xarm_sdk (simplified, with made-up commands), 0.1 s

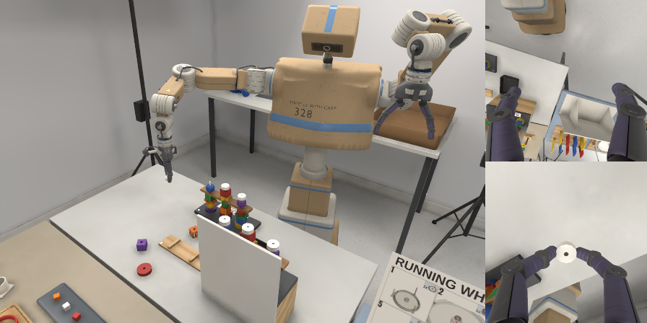R 343 -552 912, 1 -1 -100, -79 -61 0, 23, tips 0 -20 145, 0 20 146. L 376 249 1238, 3 0 -100, -1 100 0, 126, tips 0 75 146, 0 -74 147. Base. Camera 1353 46 1630, -84 -24 -49, -28 96 1
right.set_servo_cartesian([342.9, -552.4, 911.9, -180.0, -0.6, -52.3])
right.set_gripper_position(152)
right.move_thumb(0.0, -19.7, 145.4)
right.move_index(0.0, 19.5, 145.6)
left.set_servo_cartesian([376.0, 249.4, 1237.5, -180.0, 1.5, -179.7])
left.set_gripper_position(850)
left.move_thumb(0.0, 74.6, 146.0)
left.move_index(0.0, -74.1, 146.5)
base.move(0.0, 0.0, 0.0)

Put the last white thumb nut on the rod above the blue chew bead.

right.set_servo_cartesian([349.1, -514.2, 941.1, -180.0, 0.0, -43.0])
right.set_gripper_position(54)
right.move_thumb(0.0, -7.1, 140.8)
right.move_index(0.0, 0.4, 138.5)
left.set_servo_cartesian([376.1, 249.3, 1237.6, -180.0, 1.6, -179.7])
base.move(0.0, 0.3, 0.0)
